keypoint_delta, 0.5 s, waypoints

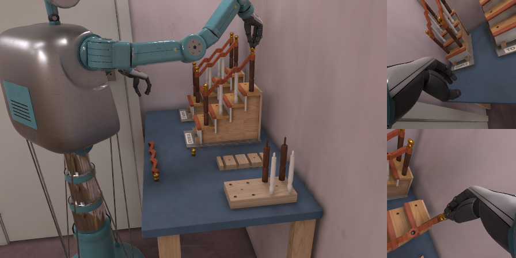R 236 273 1409, 0 100 0, 80 0 60, 0, tips 16 43 124, 24 52 125, 7 50 123. L -275 536 1609, 6 100 3, -79 6 -60, 25, tips 15 -27 124, 24 -66 125, 6 -67 125. Base. Camera 1597, -2 42 91, 100 4 0

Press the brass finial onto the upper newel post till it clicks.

R501494499482500487522500517t499482499i500515500m501519502 L503501501496499497503499502t500500500i499500500m500500500 B500500500
